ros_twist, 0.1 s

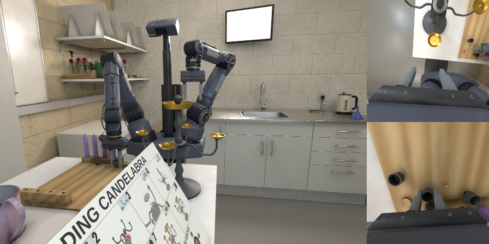R 397 -159 938, 0 0 -100, 0 -100 0, 28. L 301 200 1240, 12 0 -99, 2 -100 0, 60. Base. Camera 1299 324 1330, -97 -16 -20, -17 99 -1

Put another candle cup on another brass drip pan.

right_twist: {linear: {x: -0.010, y: -0.014, z: 0.131}, angular: {x: 0.06, y: -0.05, z: 0.00}}
right_gripper: {position: 0.000}
left_twist: {linear: {x: 0.025, y: -0.138, z: -0.091}, angular: {x: -0.07, y: 0.06, z: 0.55}}
left_gripper: {position: 0.047}
cmd_vel: {linear: {x: 0.000, y: 0.000}, angular: {z: 0.00}}
